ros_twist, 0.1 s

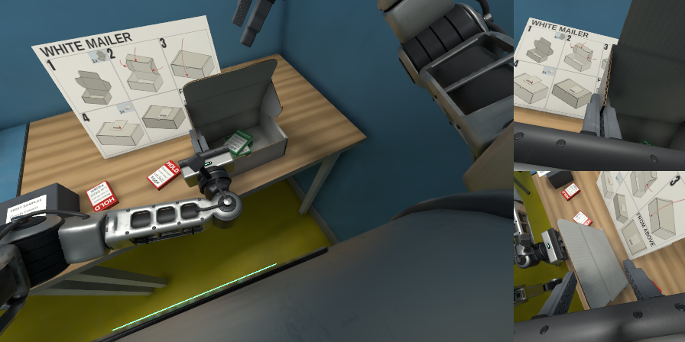R 511 -145 1132, 6 49 -87, 99 -10 1, 70. L 469 2 939, 99 8 6, 8 -100 -1, 2. Base. Head -20 58. Camera 104 -24 1305, 50 -18 -85, -34 -94 0

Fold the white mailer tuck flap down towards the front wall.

right_twist: {linear: {x: 0.102, y: 0.190, z: -0.095}, angular: {x: -0.04, y: 0.07, z: 0.74}}
right_gripper: {position: 0.070}
left_twist: {linear: {x: 0.000, y: 0.000, z: 0.000}, angular: {x: 0.00, y: 0.00, z: 0.00}}
left_gripper: {position: 0.000}
cmd_vel: {linear: {x: 0.000, y: 0.000}, angular: {z: 0.00}}
head: {pan: 0.00, tilt: 0.00}
